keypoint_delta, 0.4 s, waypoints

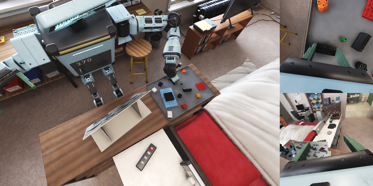R -429 406 207, 75 34 -56, -59 -2 -81, 110. L 282 868 603, 36 91 19, 45 1 -89, 62. Base. Camera 896, 1 87 48, 100 -1 0

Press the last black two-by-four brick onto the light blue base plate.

R500500500 L498471498494499503510499488
